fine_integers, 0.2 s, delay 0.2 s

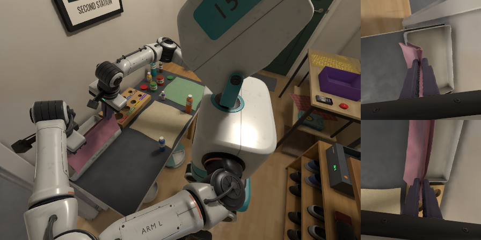R 530 8 198, 37 -9 -92, 90 -20 38, 7. L 571 193 199, 37 -9 -92, 90 -20 38, 7. Base. Camera 132 396 728, 13 -65 -75, -97 -25 5
53024,769,19849,21918,17617,3453,718,57127,19250,19895,21952,17576,3479,715,0,0,0

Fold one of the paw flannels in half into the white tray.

58338,-361,19988,21439,17216,4109,608,62353,18092,20006,21482,17157,4136,613,-14,2,2
